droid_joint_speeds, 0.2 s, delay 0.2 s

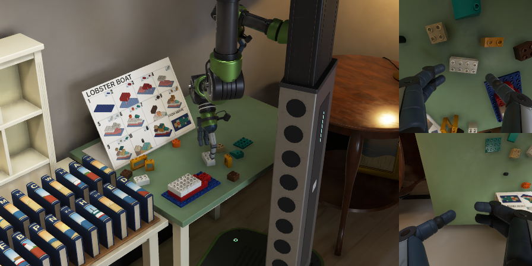R joints 4 -28 127 -41 -103 -88, 261 -306 995, 0 0 -100, 26 97 0, 30, tips 0 -24 130, 12 23 131, -12 23 131. L joints -53 -7 77 4 -110 6, 212 35 800, 0 0 -100, -69 72 0, 74, tips 0 46 145, 12 -45 147, -12 -45 147. Torso joints 811. Base. Camera -534 1718 1967, 36 -78 -51, -91 -42 1

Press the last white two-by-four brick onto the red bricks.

[0.00, 0.00, 0.00, 0.00, 0.00, 0.00, 0.76, 0.000, 0.000, 0.000, 0.000, 0.000, 0.000, 0.000, 0.000, 0.000, 0.01, 0.00, 0.00, 0.00, 0.00, -0.01, 0.41, 0.000, 0.000, 0.000, 0.000, 0.000, 0.000, 0.000, 0.000, 0.000, 0.000, 0.000, 0.000, 0.00]
